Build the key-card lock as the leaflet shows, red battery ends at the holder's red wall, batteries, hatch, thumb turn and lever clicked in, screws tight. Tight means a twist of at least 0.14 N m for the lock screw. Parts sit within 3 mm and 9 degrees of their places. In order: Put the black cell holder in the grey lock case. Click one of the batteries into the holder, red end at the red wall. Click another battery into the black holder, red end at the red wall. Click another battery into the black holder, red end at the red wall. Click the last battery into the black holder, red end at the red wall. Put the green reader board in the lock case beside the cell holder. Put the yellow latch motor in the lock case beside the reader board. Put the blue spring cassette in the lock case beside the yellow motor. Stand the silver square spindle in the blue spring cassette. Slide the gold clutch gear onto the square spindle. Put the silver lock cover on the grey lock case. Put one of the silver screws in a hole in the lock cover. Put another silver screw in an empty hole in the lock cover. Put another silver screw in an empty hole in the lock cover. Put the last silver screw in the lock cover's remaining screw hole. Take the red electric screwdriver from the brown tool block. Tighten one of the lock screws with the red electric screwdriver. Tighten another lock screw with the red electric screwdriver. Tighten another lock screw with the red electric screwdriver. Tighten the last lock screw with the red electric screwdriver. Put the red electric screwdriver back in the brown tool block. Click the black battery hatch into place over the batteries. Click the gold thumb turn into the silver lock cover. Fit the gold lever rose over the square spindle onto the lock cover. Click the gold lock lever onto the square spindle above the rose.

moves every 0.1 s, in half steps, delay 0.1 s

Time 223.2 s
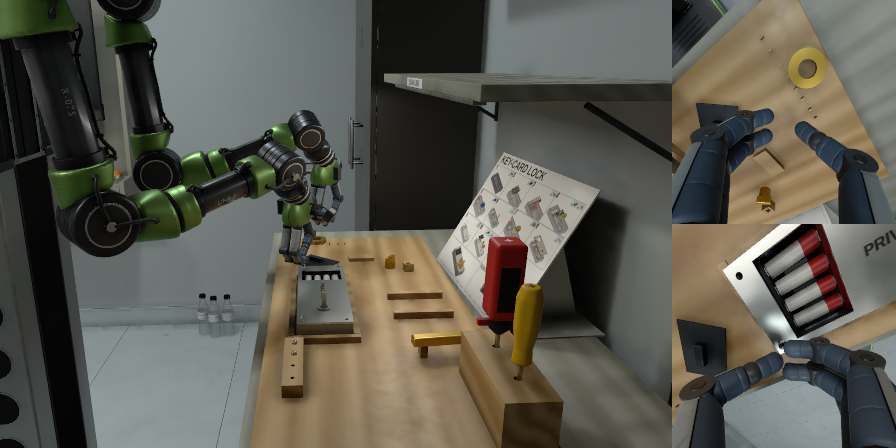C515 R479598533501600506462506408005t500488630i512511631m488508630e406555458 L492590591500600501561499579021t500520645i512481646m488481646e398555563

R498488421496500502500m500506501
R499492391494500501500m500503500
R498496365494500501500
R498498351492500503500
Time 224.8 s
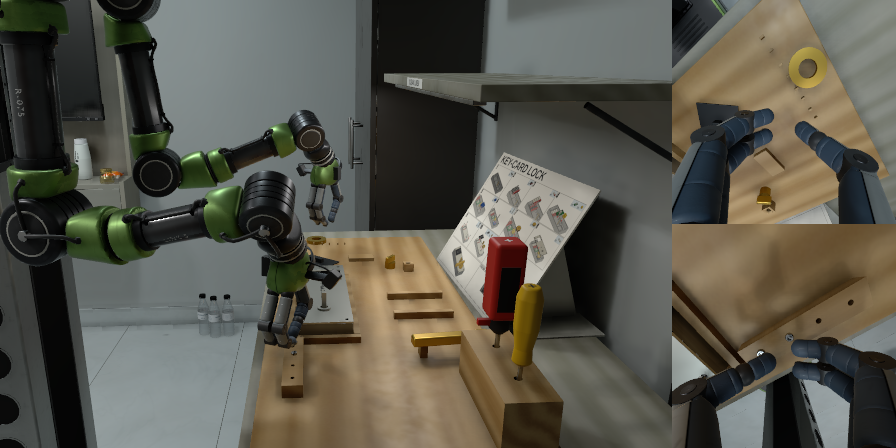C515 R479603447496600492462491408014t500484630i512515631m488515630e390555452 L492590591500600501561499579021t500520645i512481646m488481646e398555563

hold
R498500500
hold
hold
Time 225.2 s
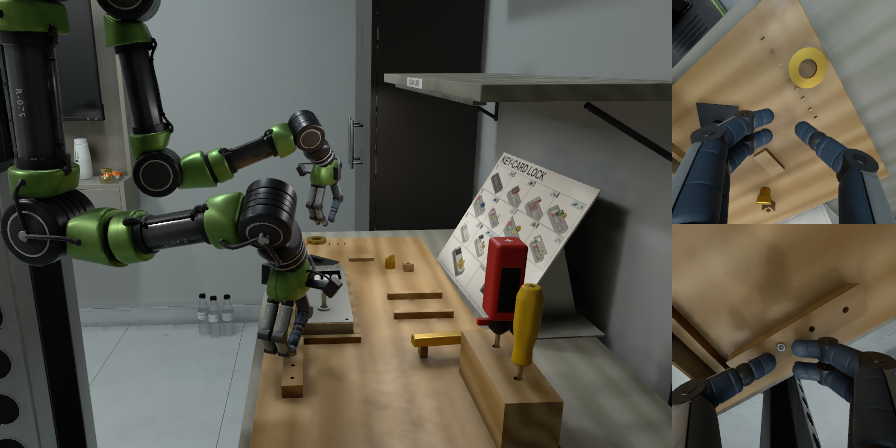C515 R479604446496600491462490408014t500484630i512515631m488515630e391555452 L492590591500600501561499579021t500520645i512481646m488481646e398555563

hold
R502500500
R504500500
R504502500498500500500
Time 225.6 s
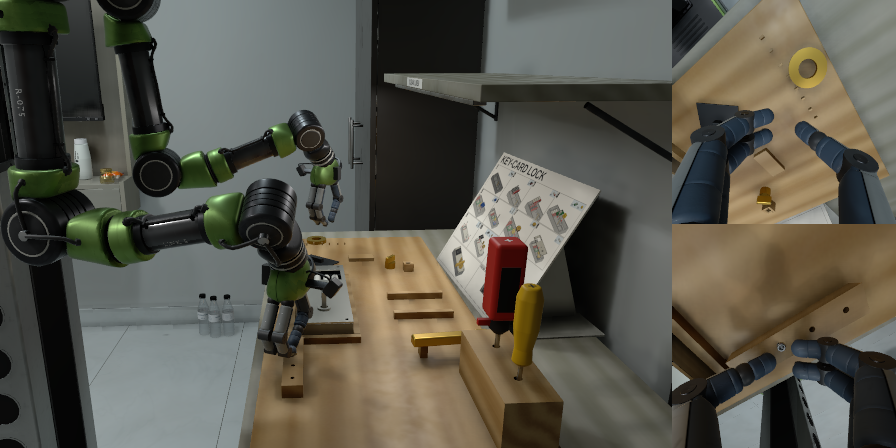C515 R480604446496600491462490408014t500484630i512515631m488515630e391555452 L492590591500600501561499579021t500520645i512481646m488481646e398555563

R500504500
R498504500
R498504500
hold
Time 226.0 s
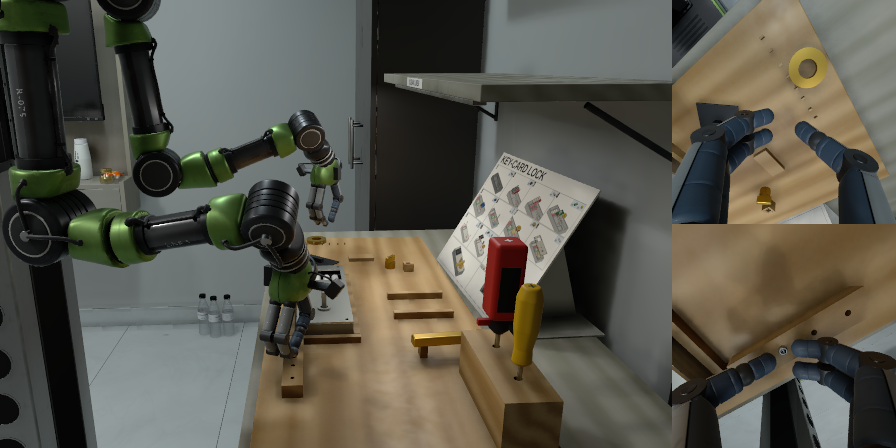C515 R480605446496599490462489408014t500484630i512515631m488515630e391555452 L492590591500600501561499579021t500520645i512481646m488481646e398555563

hold
Rt500499500
hold
hold
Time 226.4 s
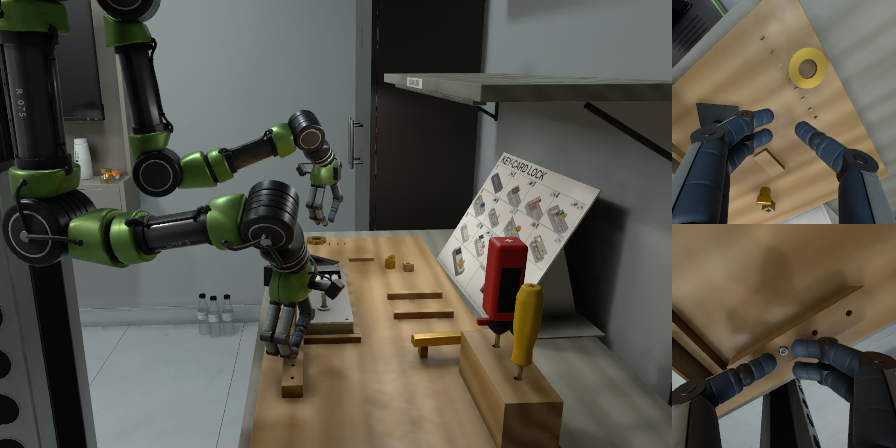C515 R480605446496599490462489408013t500485629i512515631m488515630e391555452 L492590591500600501561499579021t500520645i512481646m488481646e398555563

Rt500504500i500494499m500495500
R498498500
hold
Rt500504500i500495500m500495500
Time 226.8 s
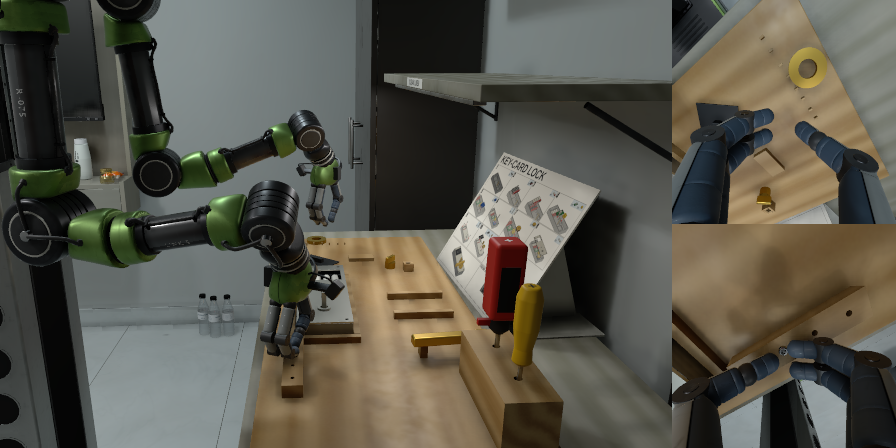C515 R480605446496599490462489408006t500488629i512511630m488511630e391555452 L492590591500600501561499579021t500520645i512481646m488481646e398555563

Rt500504500i500495500m500495500
Rt500504500m500495500
Rt500504500i500496500m500496500
Rt500501499i500499499m500500499
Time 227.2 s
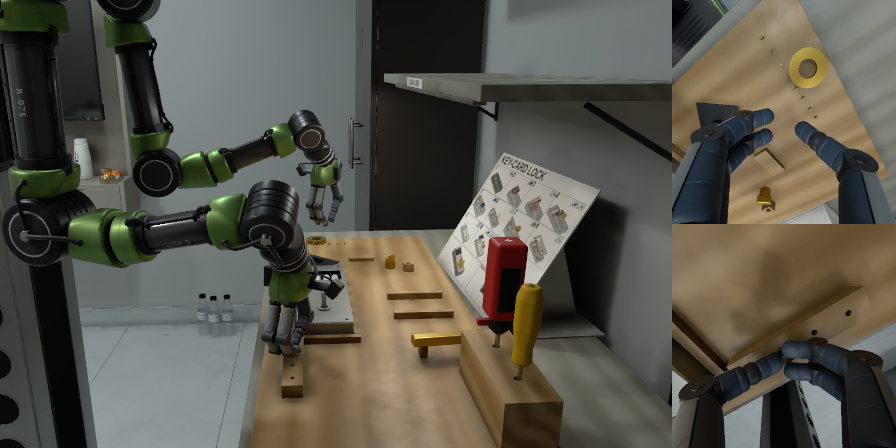C515 R480605446496599490462489408000t500491629i512507631m488505631e391555452 L492590591500600501561499579021t500520645i512481646m488481646e398555563

Rt500502498i500497498m500499499
hold
Rt500503499i500496498
Rt500502499i500497498
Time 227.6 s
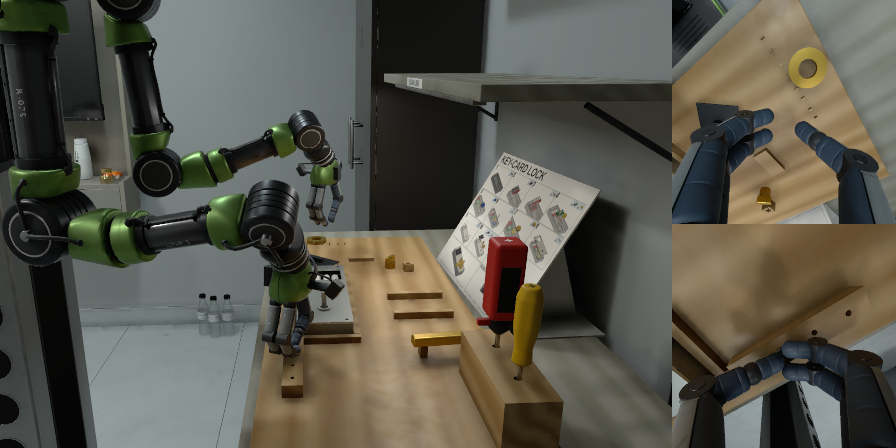C515 R480605446496599490462489408000t500491629i512507631m488505630e391555452 L492590591500600501561499579021t500520645i512481646m488481646e398555563

hold
Rt500502499
hold
hold
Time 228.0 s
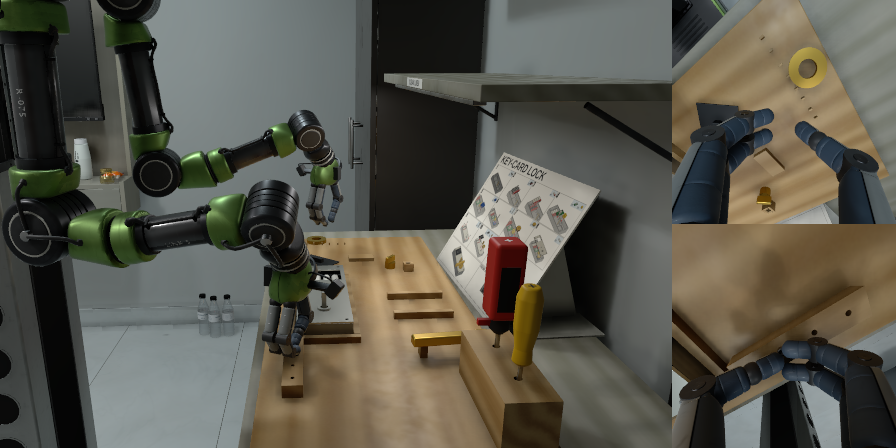C515 R480605446496599490462489408000t500491629i512507631m488505630e391555452 L492590591500600501561499579021t500520645i512481646m488481646e398555563

hold
R498498500
hold
R498496500
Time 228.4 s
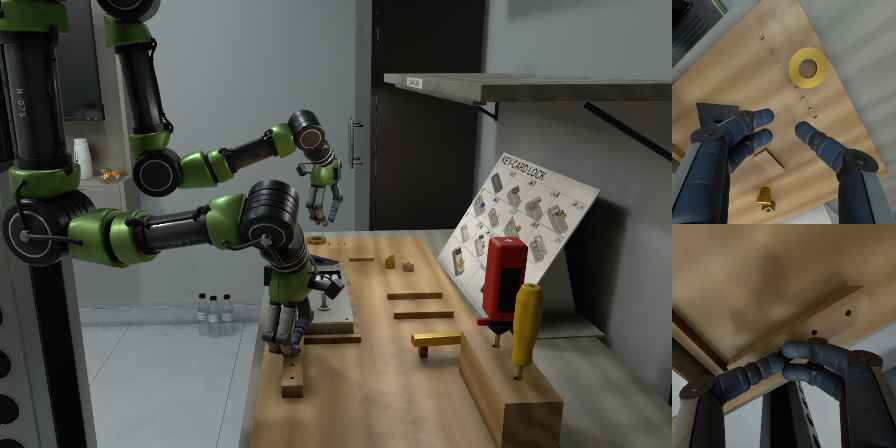C515 R480605446496599490462489408000t500491629i512507631m488505630e391555452 L492590591500600501561499579021t500520645i512481646m488481646e398555563

R498496500
R498494500
R498494500
R498494500i500499500
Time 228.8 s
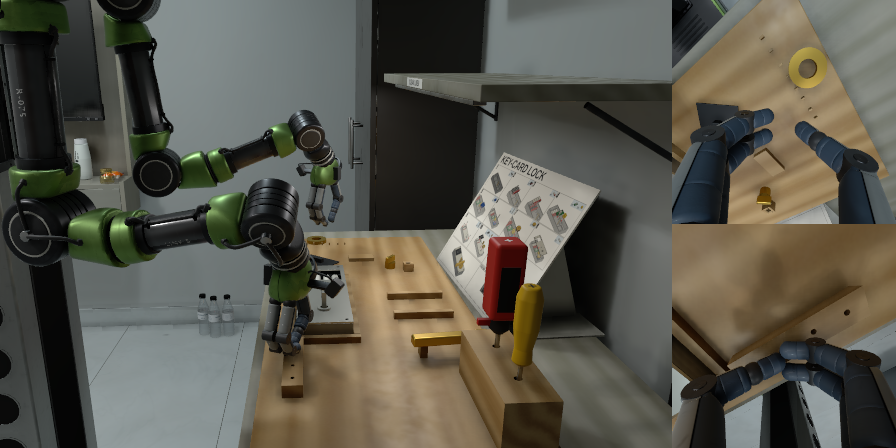C515 R480604446496599490462489408000t500493628i512505629m488505630e391555452 L492590591500600501561499579021t500520645i512481646m488481646e398555563

R498492500
R498492500
R498490500t500501499i500499500m500499500
R498488500t500502499
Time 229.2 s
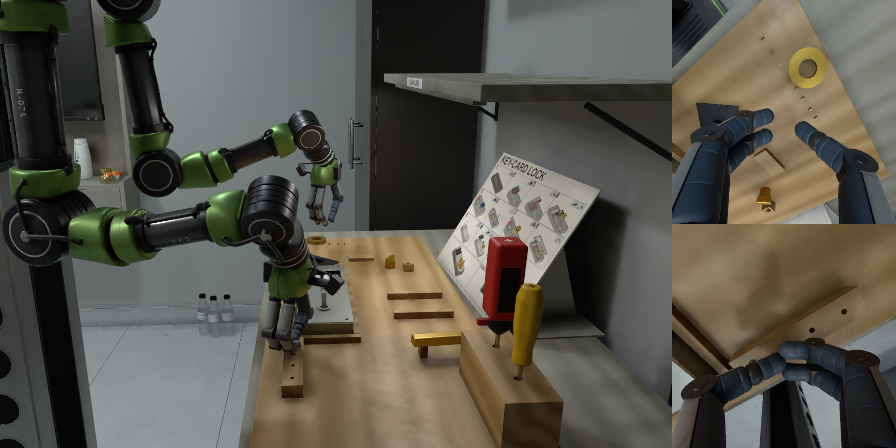C515 R480603446496599490462489408000t500493628i512505630m488505630e391555452 L492590591500600501561499579021t500520645i512481646m488481646e398555563

R498486500
R498488500i500499499
R498492500m500499499
Rt500500501i500499500m500499500
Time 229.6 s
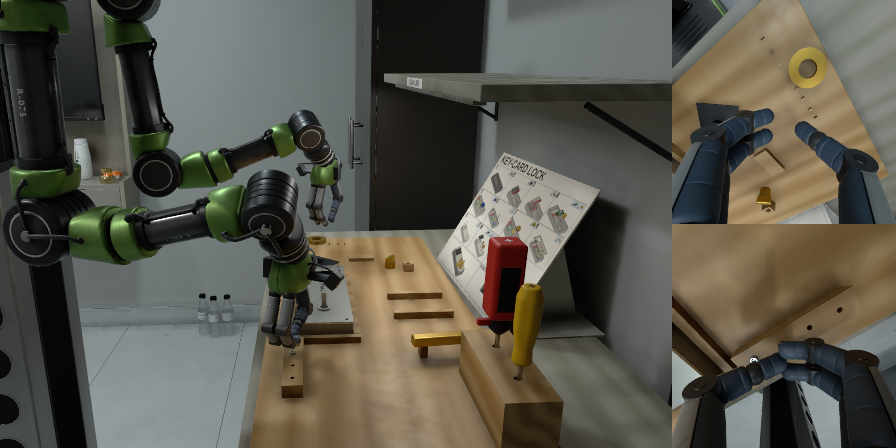C515 R480601446496599490462489408000t500494628i512504629m488504630e392555452 L492590591500600501561499579021t500520645i512481646m488481646e398555563

hold
hold
R496508500i500501500m500501500
R494516501t500496500i500505500m500505500
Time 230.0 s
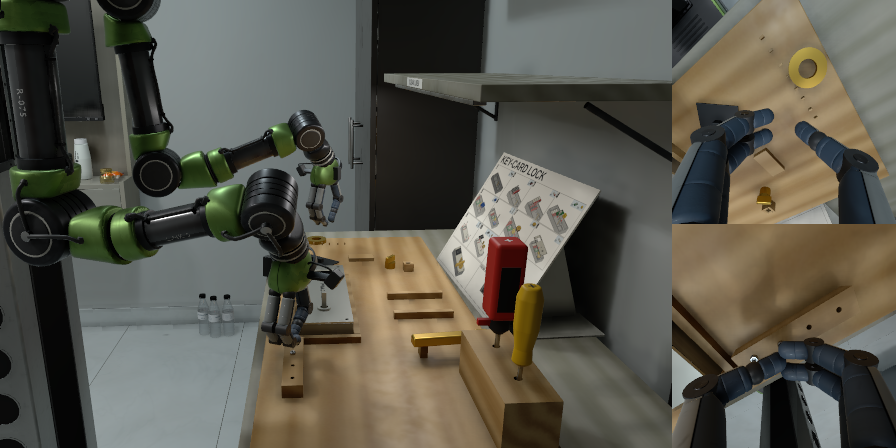C515 R480601446496599490462489408000t500493629i512504630m488504630e392555452 L492590591500600501561499579021t500520645i512481646m488481646e398555563

R494516501t500492500i500509500m500509500
Rt500491501i500510501m500510501
R498502500
Rt500497500
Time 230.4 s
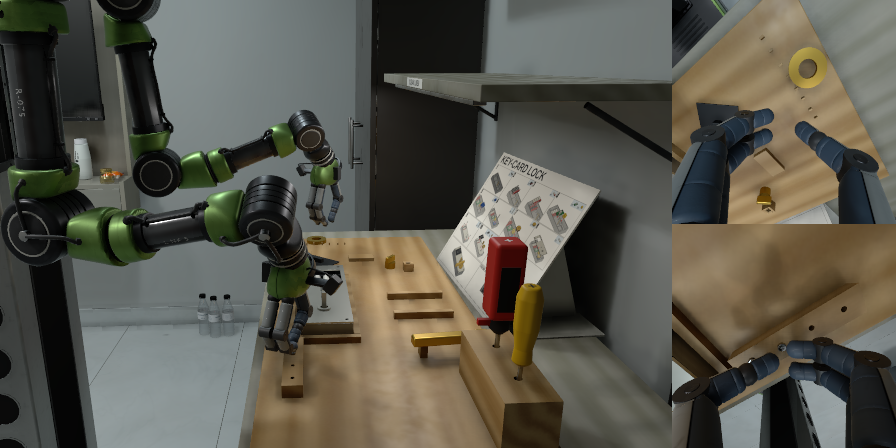C515 R479603446496599490462489408010t500486630i512512630m488512630e391555452 L492590591500600501561499579021t500520645i512481646m488481646e398555563

R498500500
hold
R496502500
R496506502
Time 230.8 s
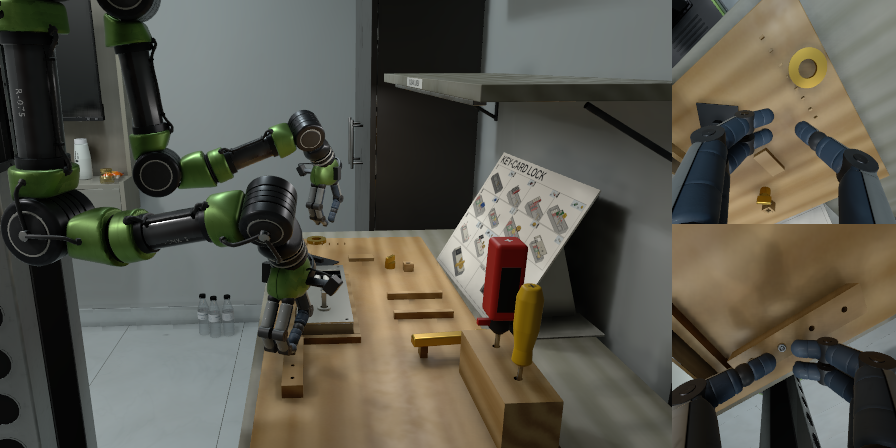C515 R479603446496599490462489408014t500484629i512515631m488515631e391555452 L492590591500600501561499579021t500520645i512481646m488481646e398555563

R498508502
R498506500
R500504500
hold
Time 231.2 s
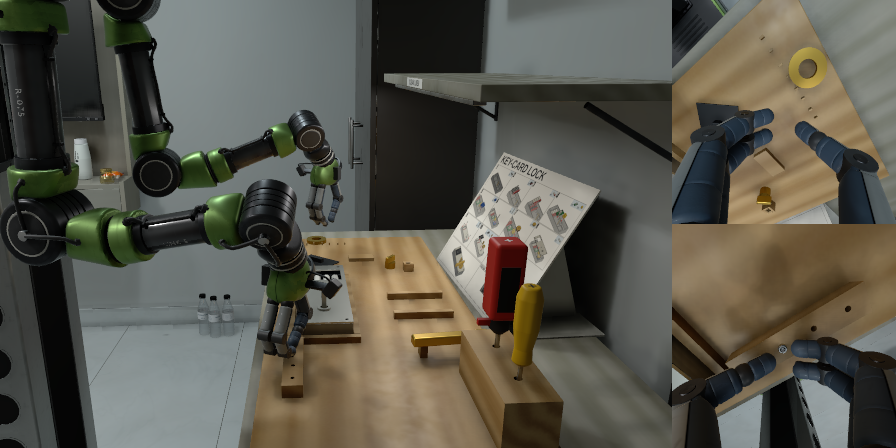C515 R479605446496599490462489408014t500484629i512515631m488515631e391555452 L492590591500600501561499579021t500520645i512481646m488481646e398555563

R498502500
hold
hold
R498500500t500504501i500495500m500495500
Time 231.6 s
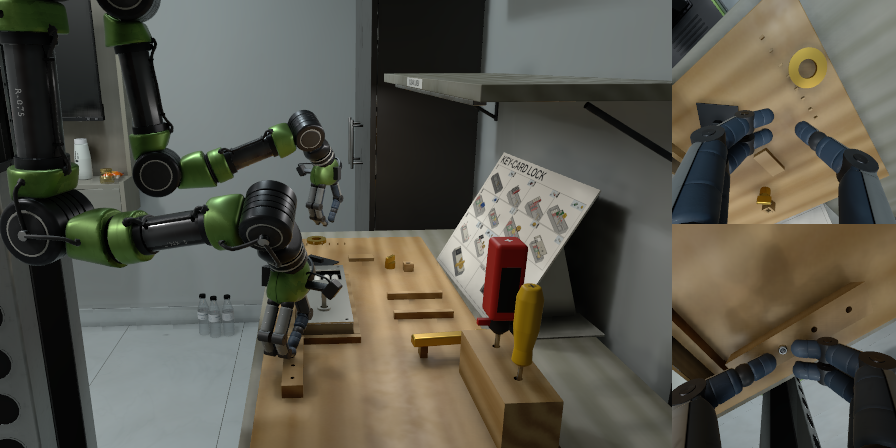C515 R479605446496599490462489408014t500484629i512515631m488515631e391555452 L492590591500600501561499579021t500520645i512481646m488481646e398555563

hold
Rt500504501i500495500m500495500
Rt500505500i500494499m500494499
Rt500505500i500495500m500495500
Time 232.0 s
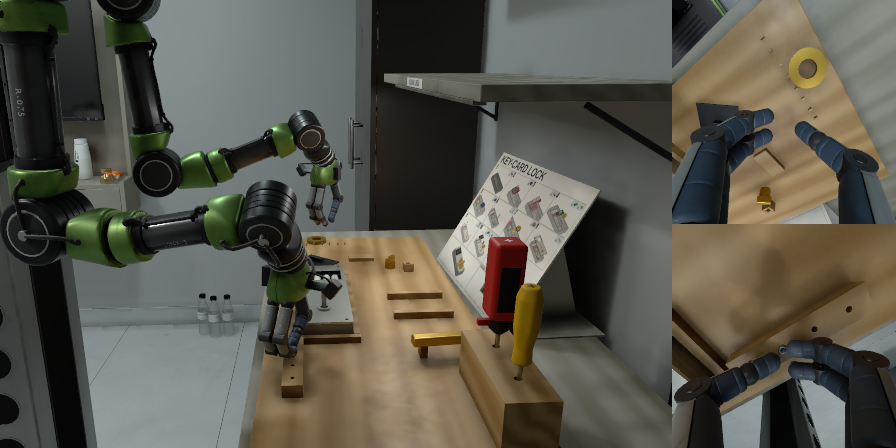C515 R479605446496599490462489408005t500489630i512510631m488510631e391555452 L492590591500600501561499579021t500520645i512481646m488481646e398555563

Rt500505500i500495500m500495500
R498498500t500501499i500499499m500499499
Rt500502498i500497498m500499499
hold
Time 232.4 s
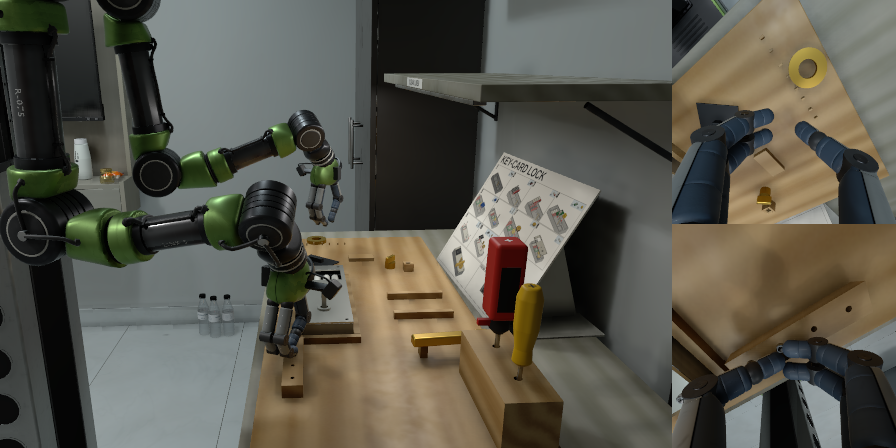C515 R479605446496599490462489408000t500492629i512507631m488506630e390555452 L492590591500600501561499579021t500520645i512481646m488481646e398555563

Rt500503498i500497498m500498499
Rt500503499
hold
Ri500497499
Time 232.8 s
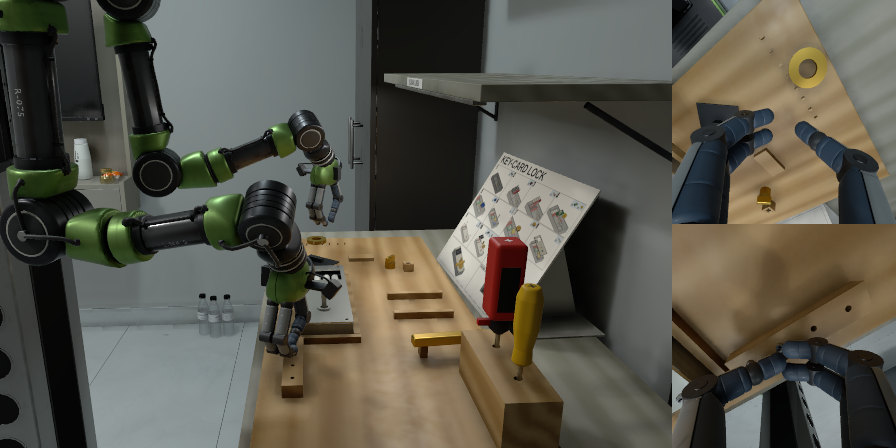C515 R479605446496599490462489408000t500494628i512507630m488505629e390555452 L492590591500600501561499579021t500520645i512481646m488481646e398555563

hold
hold
R500498500
hold
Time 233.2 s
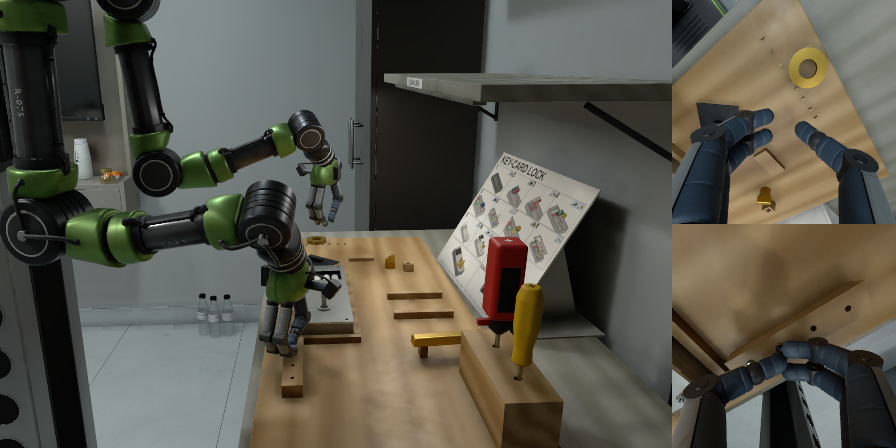C515 R479605446496599490462489408000t500494628i512507631m488505629e390555452 L492590591500600501561499579021t500520645i512481646m488481646e398555563

hold
R500496500
R500494500
R500494500
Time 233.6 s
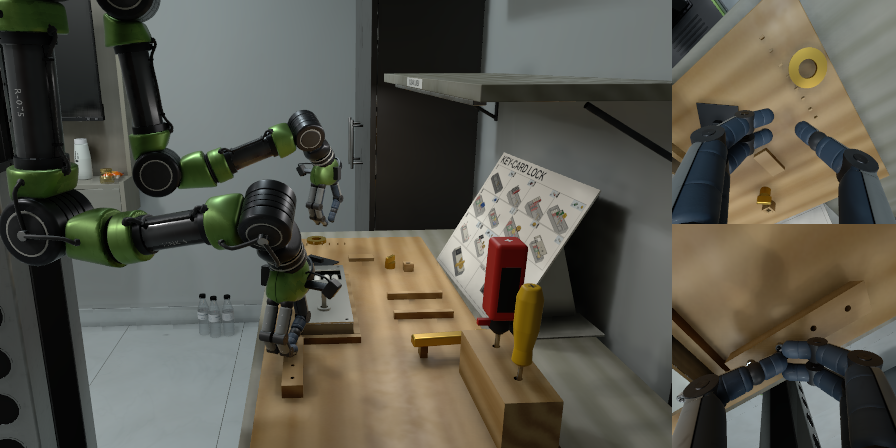C515 R479605446496599490462489408000t500494628i512507631m488505629e390555452 L492590591500600501561499579021t500520645i512481646m488481646e398555563

R500494500i500497499
R498492500
R498492500t500502499i500498499
R496490500m500498500
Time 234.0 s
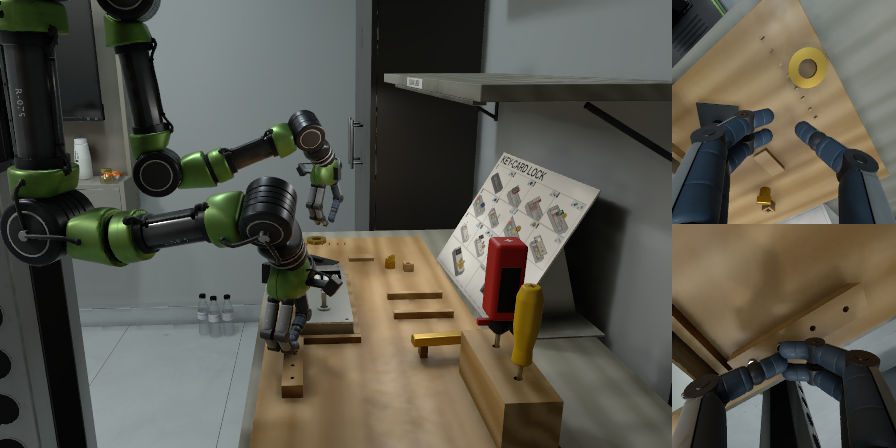C515 R479604446496599490462489408000t500495628i512505630m488505629e391555452 L492590591500600501561499579021t500520645i512481646m488481646e398555563

R498490500
R498488500i500498499
R498488500
R498490500
